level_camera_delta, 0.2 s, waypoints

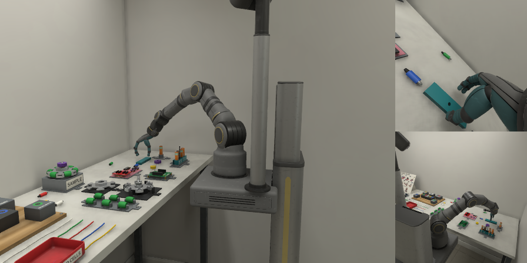R -284 393 1676, 1 100 -3, -95 1 31, 50, tips 12 9 104, 20 70 106, 6 72 106. Base. Camera 436, 0 16 99, 100 0 0

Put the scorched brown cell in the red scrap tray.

R501451499502500500499t500500500i500500500m499498500 B500500500
